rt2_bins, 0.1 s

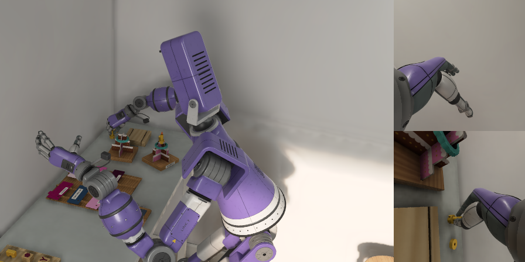R 459 -610 35, 28 -44 -86, 84 54 0, 0, tips 15 36 125, 16 58 126, 7 44 69, -10 40 61. L 549 133 412, 28 -95 17, -93 -31 -22, 96, tips 15 12 123, 21 -106 124, 4 -106 125, -13 -107 122. Base. Camera 255 1474 1166, -9 -88 -47, -100 5 8

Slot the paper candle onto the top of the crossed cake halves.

0 128 129 129 128 128 128 255 128 128 128 128 128 128 128 128 128 128 128 128 128 128 128 128 128 128 0 128 128 128 128 128 128 128 128 128 128 128 128 128 128 128
